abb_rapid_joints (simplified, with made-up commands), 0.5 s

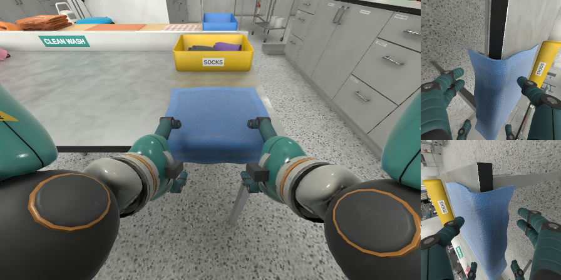R joints 87 29 -127 126 5 -91 -36, 378 -87 790, 77 9 -63, -63 0 -78, 94, tips 0 -56 145, 12 55 147, -12 55 147. L joints 81 31 -119 125 5 -90 -44, 379 71 789, 76 -9 -65, 65 1 76, 94, tips 0 56 146, 12 -55 147, -12 -55 146. Torso joints 483. Base. Head 0 48. Camera 187 0 1037, 67 0 -74, 0 -100 0
T_ROB_R: MoveAbsJ [87.3,28.6,-127.0,126.4,5.3,-90.7,-35.7], v10, fine, tool0;
T_ROB_R: g_MoveTo 94.3;
T_ROB_R: Set_thumb [0.0,-56.4,145.3];
T_ROB_R: Set_index [11.5,54.9,146.8];
T_ROB_R: Set_middle [-11.5,55.2,146.7];
T_ROB_L: MoveAbsJ [81.4,31.1,-118.5,125.3,5.3,-90.3,-44.5], v10, fine, tool0;
T_ROB_L: g_MoveTo 94.1;
T_ROB_L: Set_thumb [0.0,56.1,145.8];
T_ROB_L: Set_index [11.5,-54.9,146.9];
T_ROB_L: Set_middle [-11.5,-55.3,146.4];
Set_torso [482.8];
Set_base [0.0,0.0,0.0];
Set_head [0.0,47.9];

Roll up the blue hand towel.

T_ROB_R: MoveAbsJ [87.3,28.8,-127.0,124.8,5.1,-88.9,-35.9], v20, fine, tool0;
T_ROB_R: g_MoveTo 95.2;
T_ROB_R: Set_thumb [0.0,-57.1,145.8];
T_ROB_R: Set_index [11.5,55.3,146.8];
T_ROB_R: Set_middle [-11.5,55.0,147.0];
T_ROB_L: MoveAbsJ [81.3,31.2,-118.6,123.5,5.2,-88.5,-44.7], v20, fine, tool0;
T_ROB_L: g_MoveTo 94.7;
T_ROB_L: Set_thumb [0.0,56.3,145.8];
T_ROB_L: Set_index [11.5,-55.3,146.8];
T_ROB_L: Set_middle [-11.5,-54.8,146.6];
Set_base [-0.2,0.0,0.0];
Set_head [-0.1,47.9];
